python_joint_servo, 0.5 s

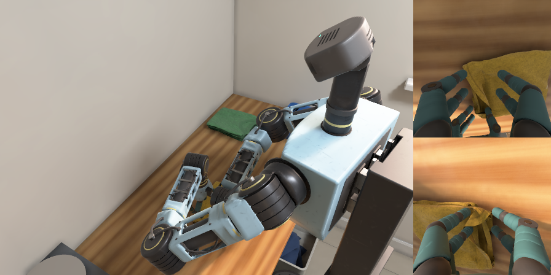R joints 66 -19 -110 78 69 -87 2, 263 120 35, 5 -22 -97, -21 95 -22, 35, tips 18 -27 131, 19 25 131, -19 25 131, -19 -24 131. L joints 43 43 -67 113 56 -88 160, 391 133 72, 1 -6 -100, 14 -99 6, 50, tips 19 34 131, 19 -33 131, -19 -34 131, -19 33 131. Torso joints 744. Base. Camera -160 620 987, 56 -53 -63, -71 -70 -4
right.servo_j([1.150, -0.335, -1.925, 1.360, 1.212, -1.526, 0.029])
right.gripper.move(0.035)
right.move_thumb(0.018, -0.027, 0.131)
right.move_index(0.019, 0.025, 0.131)
right.move_middle(-0.019, 0.025, 0.131)
right.move_ring(-0.019, -0.024, 0.131)
left.servo_j([0.744, 0.756, -1.166, 1.978, 0.985, -1.541, 2.801])
left.gripper.move(0.050)
left.move_thumb(0.019, 0.034, 0.131)
left.move_index(0.019, -0.033, 0.131)
left.move_middle(-0.019, -0.034, 0.131)
left.move_ring(-0.019, 0.033, 0.131)
torso.move(0.744)
base.move(0.000, 0.000, 0.000)

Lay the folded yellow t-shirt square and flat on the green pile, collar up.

right.servo_j([1.161, -0.306, -1.904, 1.405, 1.211, -1.514, 0.037])
right.gripper.move(0.041)
right.move_thumb(0.018, -0.028, 0.131)
right.move_index(0.019, 0.029, 0.131)
right.move_middle(-0.019, 0.029, 0.131)
right.move_ring(-0.019, -0.028, 0.131)
left.servo_j([0.768, 0.734, -1.157, 1.972, 0.998, -1.581, 2.816])
left.move_index(0.019, -0.034, 0.131)
